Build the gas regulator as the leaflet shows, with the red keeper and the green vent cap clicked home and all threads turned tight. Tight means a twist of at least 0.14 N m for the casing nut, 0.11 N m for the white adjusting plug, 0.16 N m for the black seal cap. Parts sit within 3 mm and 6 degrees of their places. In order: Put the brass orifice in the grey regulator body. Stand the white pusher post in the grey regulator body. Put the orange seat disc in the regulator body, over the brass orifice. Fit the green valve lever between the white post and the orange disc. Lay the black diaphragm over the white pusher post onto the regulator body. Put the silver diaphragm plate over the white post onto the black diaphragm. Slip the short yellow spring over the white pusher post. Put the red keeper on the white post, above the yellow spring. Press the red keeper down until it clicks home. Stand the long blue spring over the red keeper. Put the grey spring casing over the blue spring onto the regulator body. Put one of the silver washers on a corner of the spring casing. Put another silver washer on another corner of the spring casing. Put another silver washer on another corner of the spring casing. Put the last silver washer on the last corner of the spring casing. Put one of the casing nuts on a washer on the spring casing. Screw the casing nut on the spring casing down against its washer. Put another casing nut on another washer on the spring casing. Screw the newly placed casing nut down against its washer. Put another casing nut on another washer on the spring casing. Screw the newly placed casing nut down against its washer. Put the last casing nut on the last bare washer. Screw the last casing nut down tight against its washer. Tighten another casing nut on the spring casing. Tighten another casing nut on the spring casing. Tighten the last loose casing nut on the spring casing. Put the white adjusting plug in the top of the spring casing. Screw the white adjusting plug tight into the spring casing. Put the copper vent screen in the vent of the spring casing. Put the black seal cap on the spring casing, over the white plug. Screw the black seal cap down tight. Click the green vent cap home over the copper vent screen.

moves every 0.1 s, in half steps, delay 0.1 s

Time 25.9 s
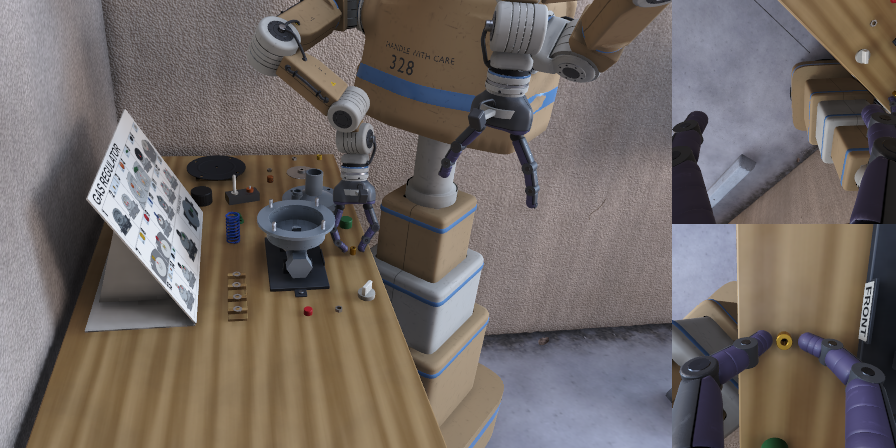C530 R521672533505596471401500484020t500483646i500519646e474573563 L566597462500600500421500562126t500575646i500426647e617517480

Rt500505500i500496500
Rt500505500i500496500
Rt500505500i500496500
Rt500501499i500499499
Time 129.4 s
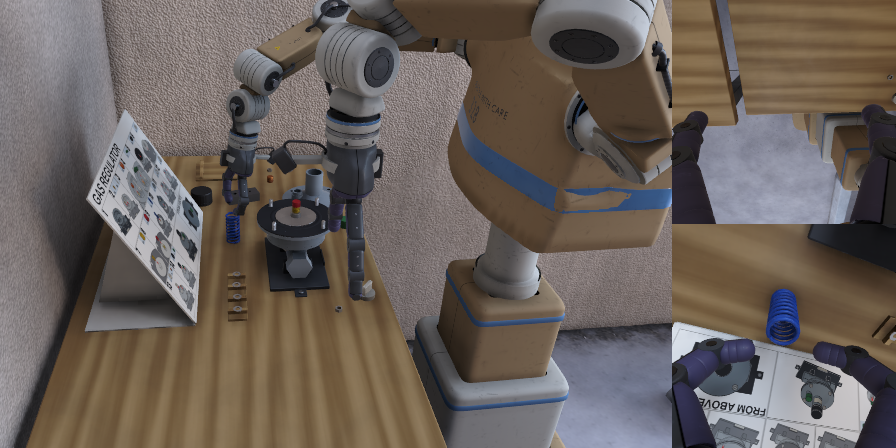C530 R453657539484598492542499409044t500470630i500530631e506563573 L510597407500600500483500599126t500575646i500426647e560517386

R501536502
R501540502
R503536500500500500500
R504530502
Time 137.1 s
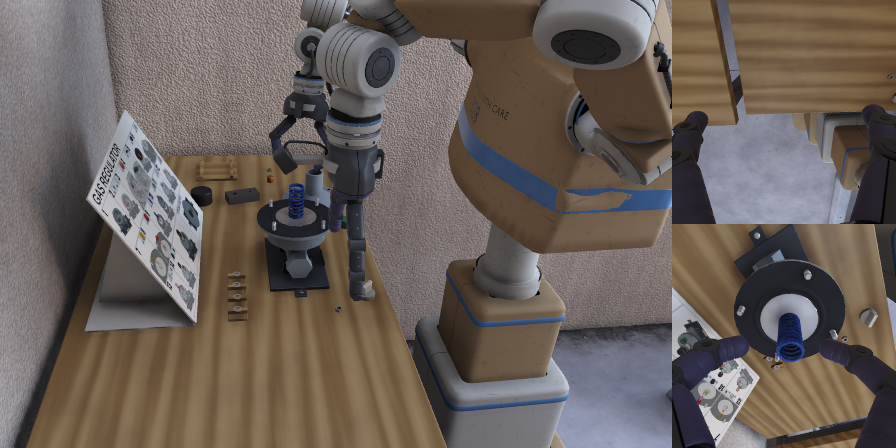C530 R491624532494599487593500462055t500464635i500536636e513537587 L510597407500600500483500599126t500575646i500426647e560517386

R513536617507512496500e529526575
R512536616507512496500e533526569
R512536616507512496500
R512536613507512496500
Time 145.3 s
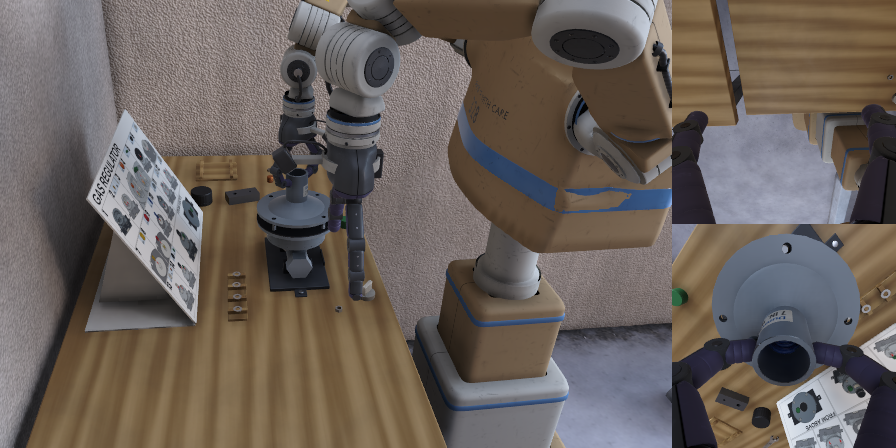C530 R489630520500600502439502420036t500474630i500526630e509538564 L510597407500600500483500599126t500575646i500426647e560517386

R503508503t500517491i500475488
R503508500
R503506500
R503506503e499504496
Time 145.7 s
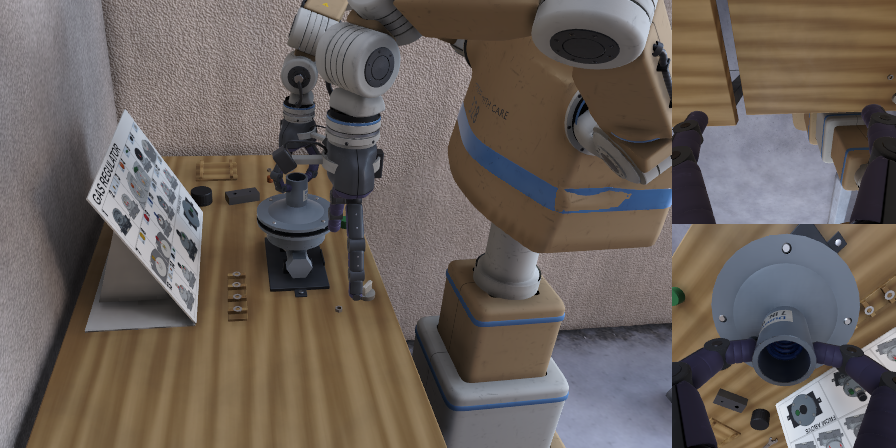C530 R489633520500600503440502420036t500474630i500526630e509539564 L510597407500600500483500599126t500575646i500426647e560517386

R503506503e499504496
Re499504496
hold
hold
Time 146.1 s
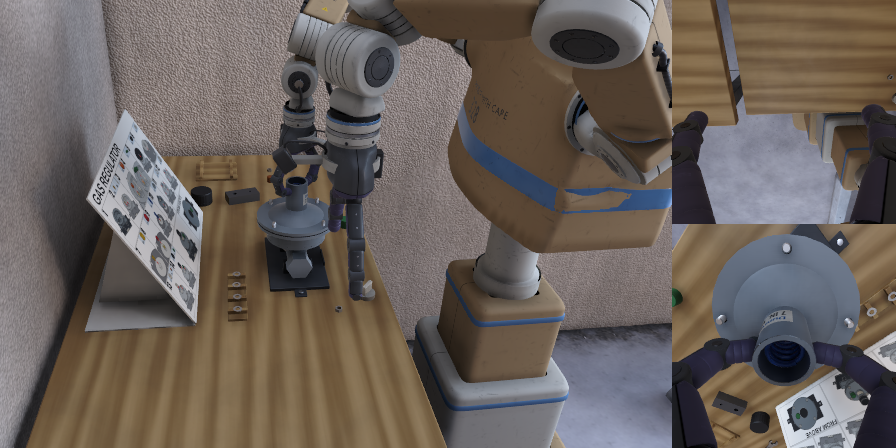C530 R490634520499600503440502420036t500474630i500526630e508540563 L510597407500600500483500599126t500575646i500426647e560517386

hold
hold
R503498503
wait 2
R503498503
R503500503t500512494i500481493
Rt500504499i500494499
Rt500499500i500501500
Rt500496500i500503500
Rt500495500i500504500
Rt500494501i500505501
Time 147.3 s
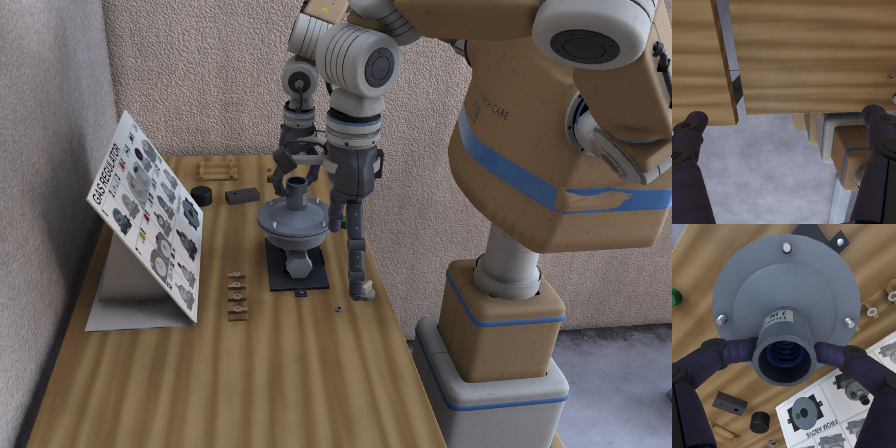C530 R490635520499600503440502420042t500471630i500529631e508540564 L510597407500600500483500599126t500575646i500426647e560517386

R503498503t500496501
Rt500499501i500502501
R503492503
R503474500
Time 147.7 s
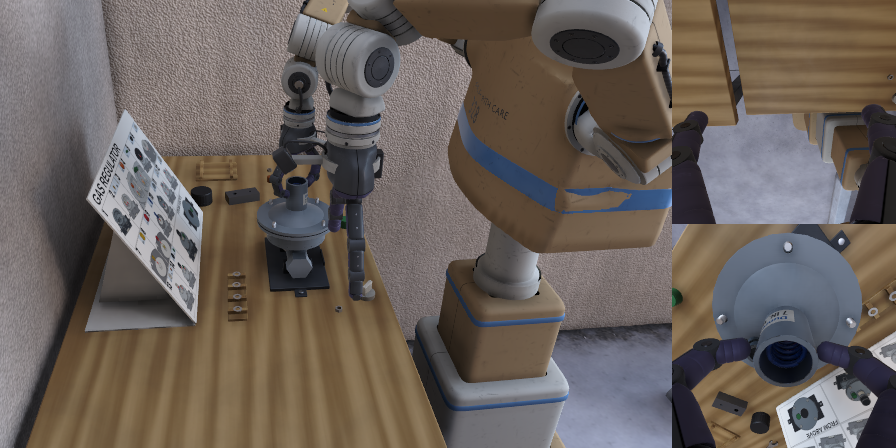C530 R490635521500600503440502420050t500466631i500533632e508540564 L510597407500600500483500599126t500575646i500426647e560517386

R500452500498494501500
R490434503498472501500
R477432509500450500500e519454497
R466458513499430498500e515466490
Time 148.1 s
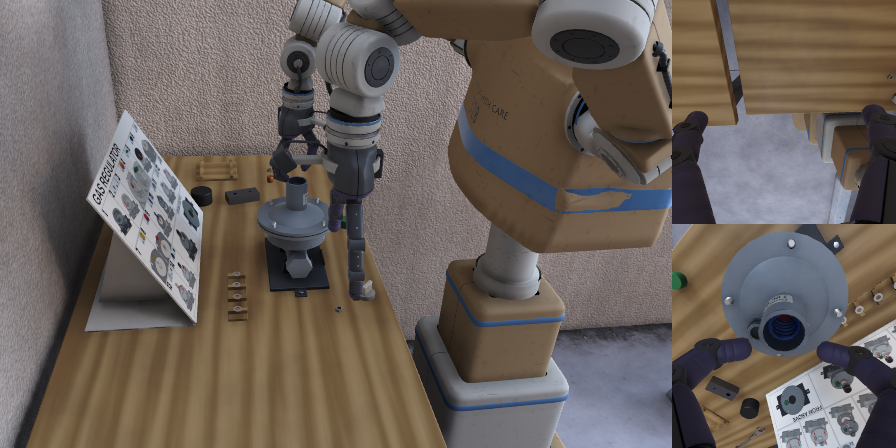C530 R488624521498600502452501412050t500467631i500533632e510535565 L510597407500600500483500599126t500575646i500426647e560517386

R459484514499416498500e508484488
R458496515500410500500
R458498515500410500500e497506487
R459498514500412500500e491518489
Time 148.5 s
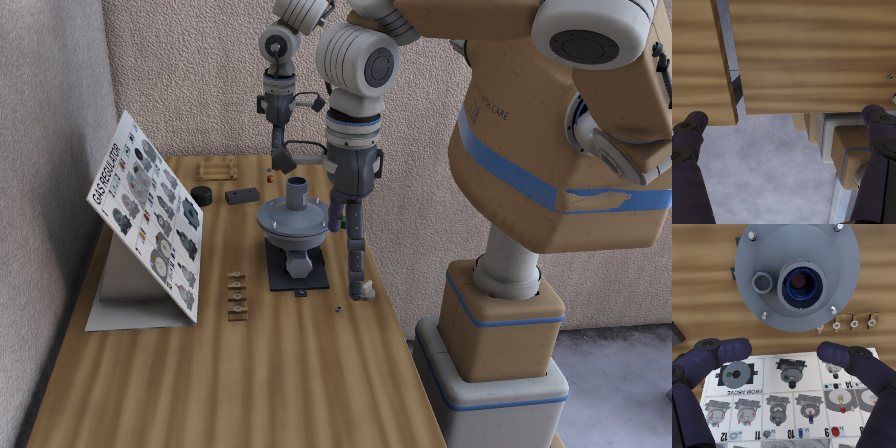C530 R478621523499600500512501401050t500467631i500533632e513529564 L510597407500600500483500599126t500575646i500426647e560517386

R459498514500412500500e490524488
R458500515500408500500e492524481
R459500516500410500500e492524475
R460498515500412500500e493524470
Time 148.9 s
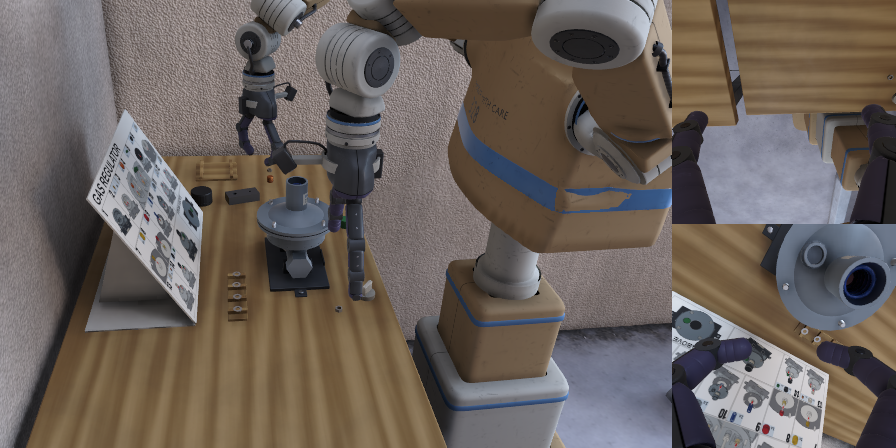C530 R469621526500600499570500429050t500467631i500533632e511533561 L510597407500600500483500599126t500575646i500426647e560517386

R463498513501420502500e494524465
R474502509501440502500e495522470
R487504506501462502500e498516479
R495502504500482500500e498514488
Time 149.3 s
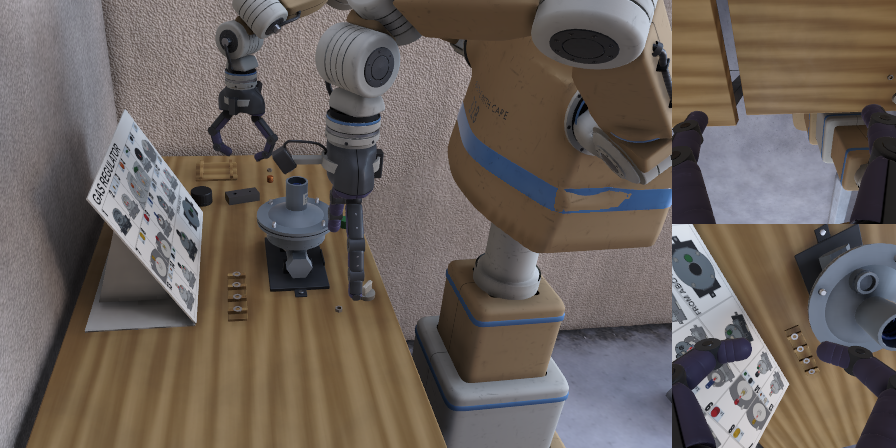C530 R461622529500600500596500473050t500467631i500533632e510537556 L510597407500600500483500599126t500575646i500426647e560517386

R501500504498494501500
hold
hold
hold
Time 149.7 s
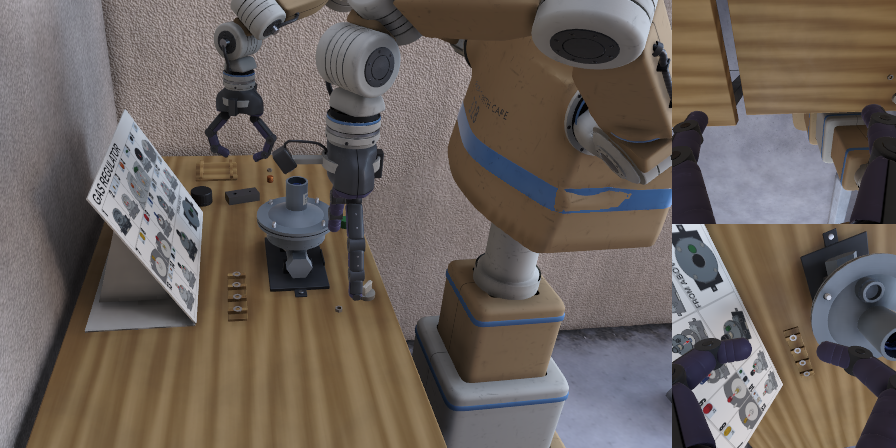C530 R461622529500600499598500478050t500467631i500533632e510538556 L510597407500600500483500599126t500575646i500426647e560517386

hold
R506498500
hold
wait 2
B500503506
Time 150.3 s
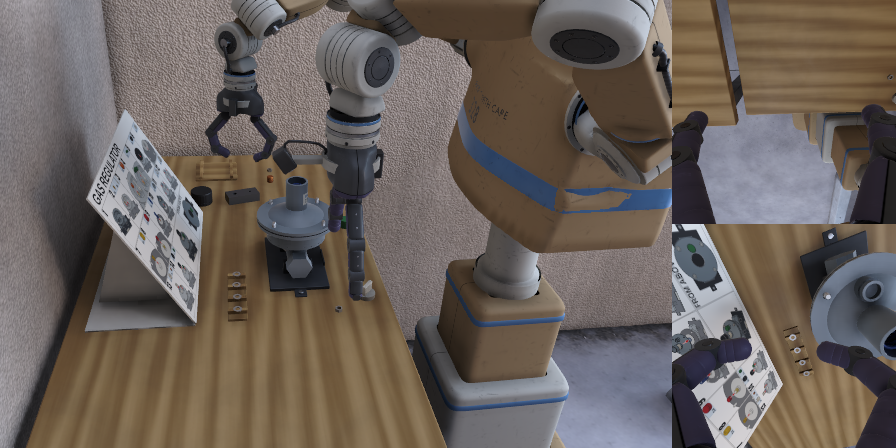C530 R461622529500600499598500478050t500467631i500533632e510538556 L510597407500600500483500599126t500575646i500426647e560517386

B498511520
B496522537
B495530552
B494533558
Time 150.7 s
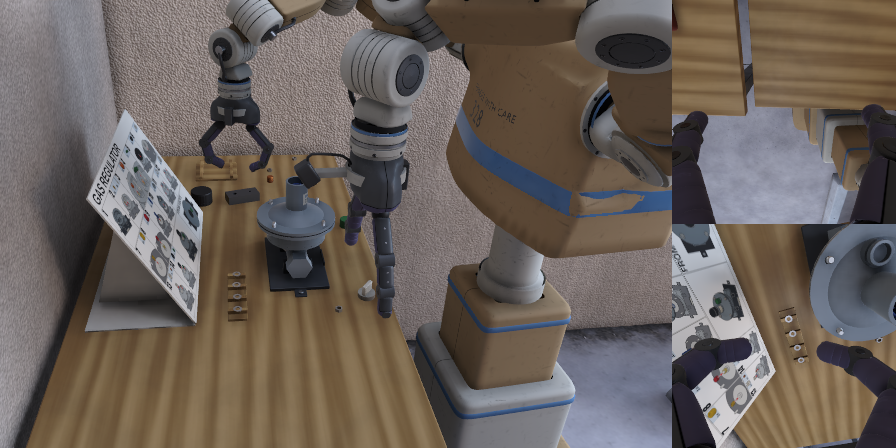C530 R461622513500600499599500486050t500467631i500533632e508538546 L519597395500600500476501597126t500575646i500426647e569517379

B494534559
R504498507 B495529550
B496521537
B498511519
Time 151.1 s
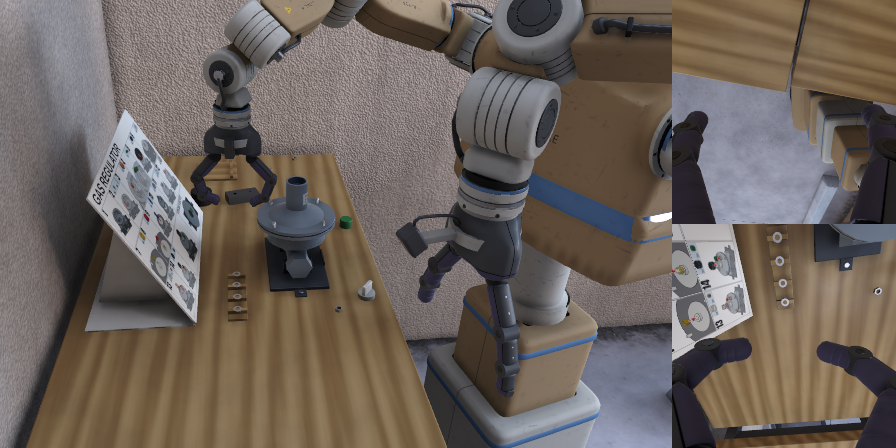C530 R466622477500600500600500502050t500467631i500533632e506538518 L542597370500600500460500592126t500575646i500426647e594517363

hold
hold
hold
hold
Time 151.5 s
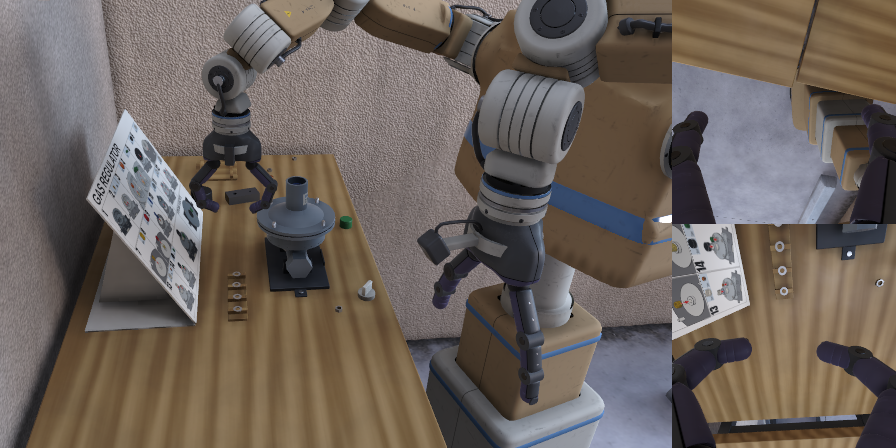C530 R466622474500600499600500504050t500467631i500533632e506538512 L544597369500600500458500591126t500575646i500426647e598517361

hold
hold
hold
R504516505t500503499i500496499
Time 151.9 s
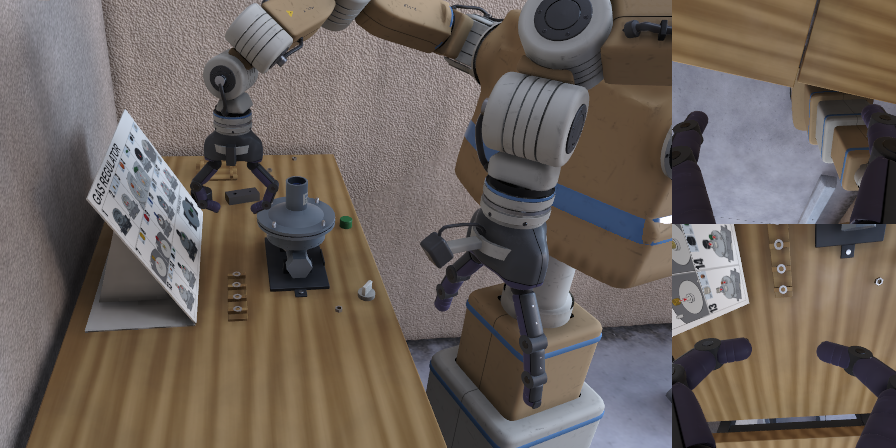C530 R466622473500600499600500504050t500467631i500533632e506538512 L545597368500600500458500591126t500575646i500426647e599517361

R504538505t500512499i500488499
R504568505498498501500t500511499i500488499e484552500
R504596505t500507499i500488499
R501614504t500503500i500494500
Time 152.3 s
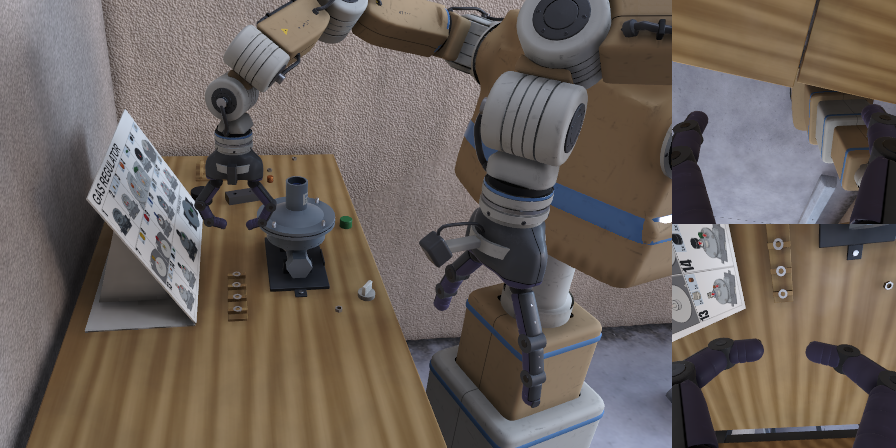C530 R466633474500600499600500505029t500477630i500523631e504543513 L545597368500600500458500591126t500575646i500426647e599517361

R501616504500502500500i500496500e498596479
R501612504t500501500i500498500
R503606503t500503500
R501578502t500500499i500497499
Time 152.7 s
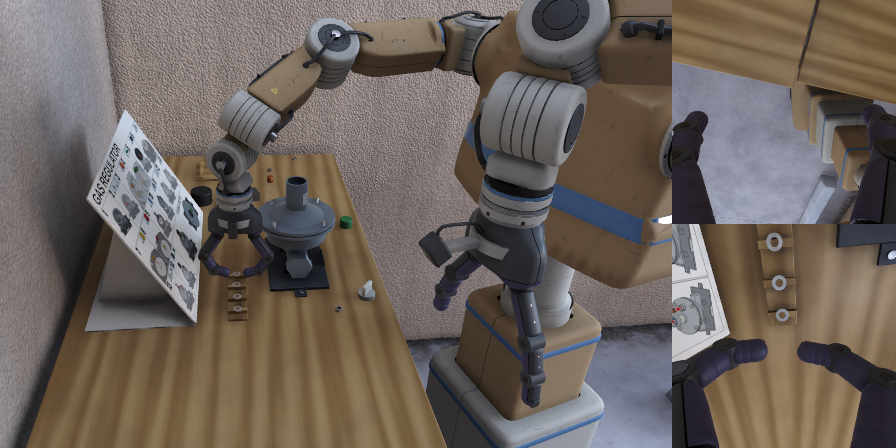C530 R466658474501600499600499504022t500479630i500518631e503562510 L545597368500600500458500591126t500575646i500426647e599517361

R504550502t500505497i500490495e519556476
R503522503t500502499i500497499e513532484
Rt500506498i500493497
Rt500500502i500505503
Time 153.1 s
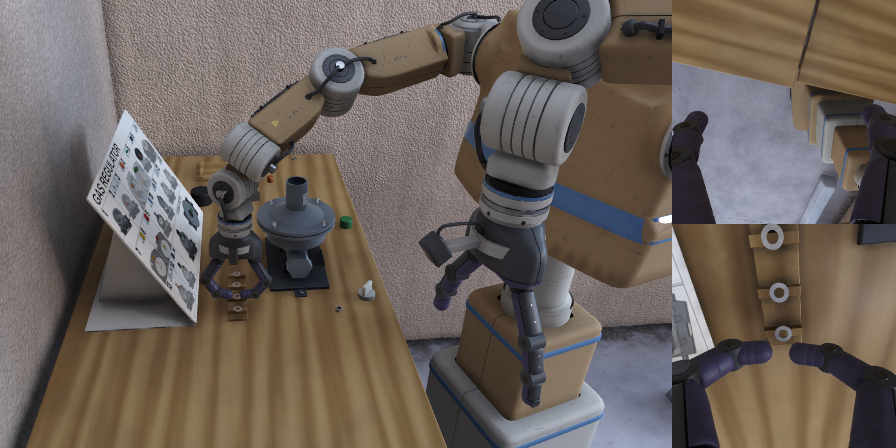C530 R466668474500600499600500504012t500483628i500512628e506573506 L545597368500600500458500591126t500575646i500426647e599517361

hold
hold
hold
Rt500499500
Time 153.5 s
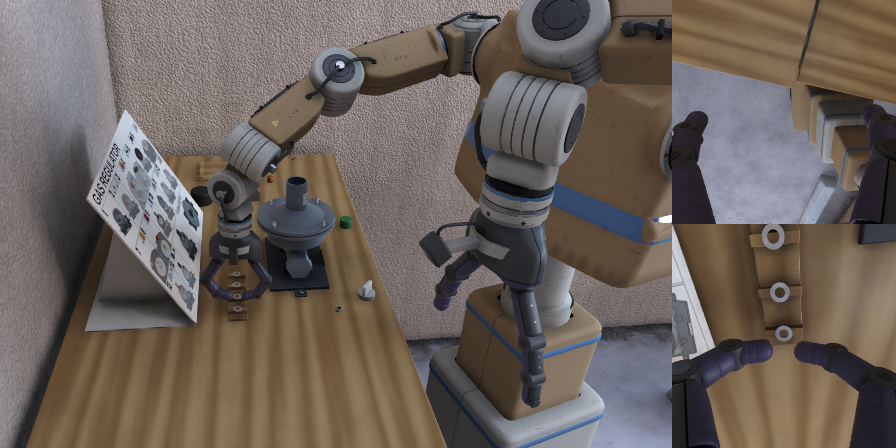C530 R466668474500600499600500504016t500483630i500516631e506573506 L545597368500600500458500591126t500575646i500426647e599517361

Ri500501500
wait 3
R504514505501502502500
R504530505503504500500
R504528502
R506518500
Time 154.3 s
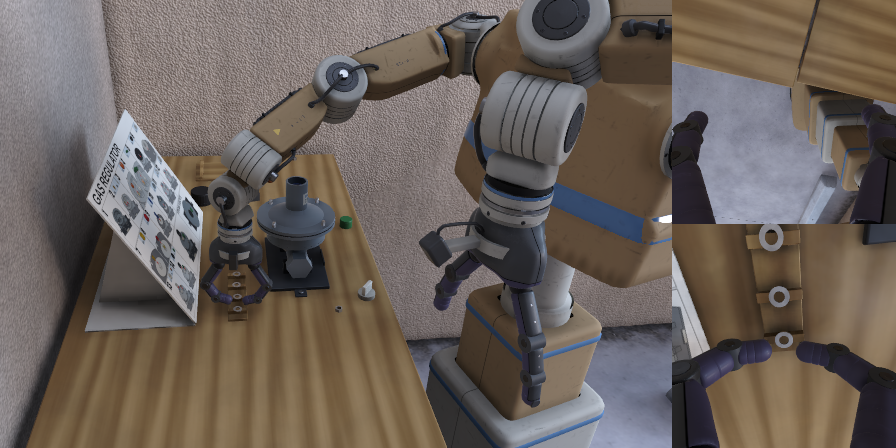C530 R466672474500600500600500502018t500482630i500517631e508577503 L545597368500600500458500591126t500575646i500426647e599517361

hold
R505500506
hold
hold
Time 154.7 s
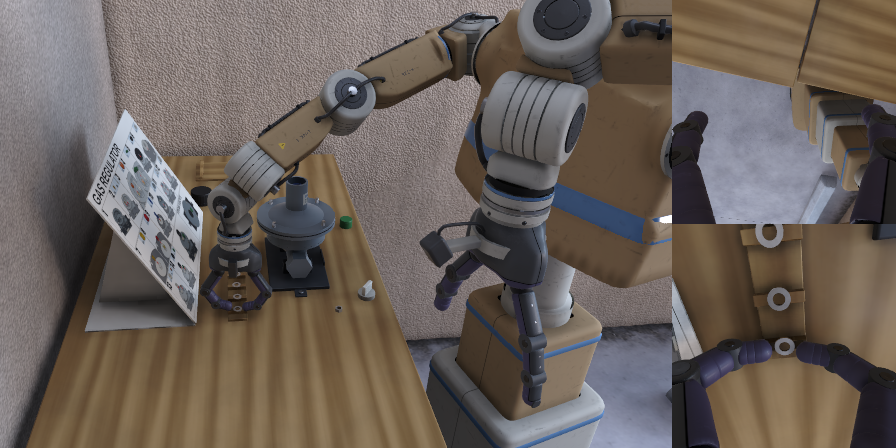C530 R466675474500600500600500502018t500483630i500517630e511581501 L545597368500600500458500591126t500575646i500426647e599517361

Rt500505500i500495500
hold
hold
Rt500503501i500496501
Rt500499500i500498500
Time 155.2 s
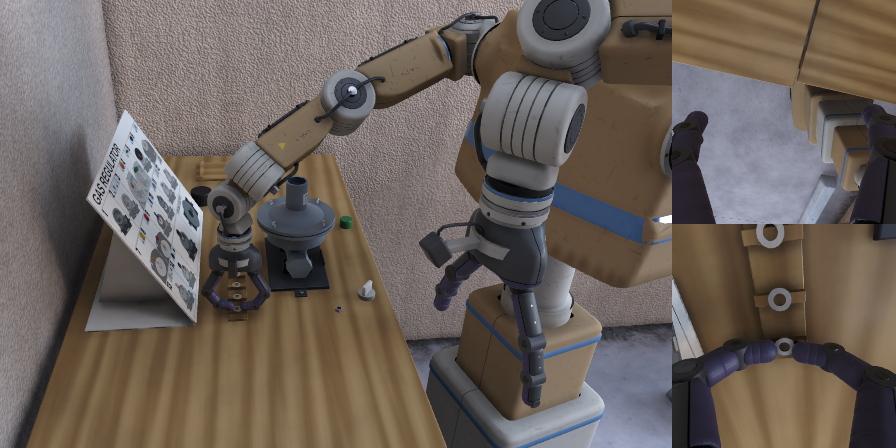C530 R465675474500600500600500502010t500487630i500514630e511581501 L545597368500600500458500591126t500575646i500426647e599517361

Rt500501498i500495497
Rt500503497i500492495
Ri500493497
Rt500505498
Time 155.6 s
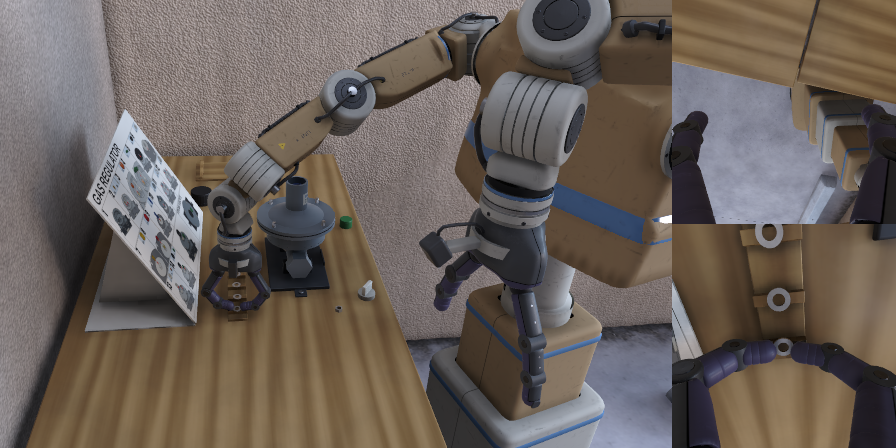C530 R466675474500600500600500502010t500486629i500513630e511581501 L545597368500600500458500591126t500575646i500426647e599517361

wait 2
R507478505
R507454505
R505416506i500492496
R508388506
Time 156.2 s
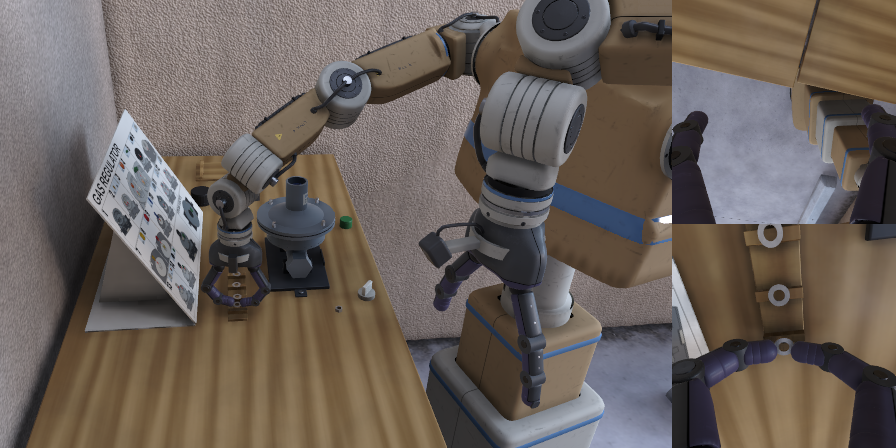C530 R466672474500600500600500502010t500487629i500513630e508576503 L545597368500600500458500591126t500575646i500426647e599517361

R511370509
R516370518499502498500
R525376539499506498500e484410568
R536390561500510497500e492410583
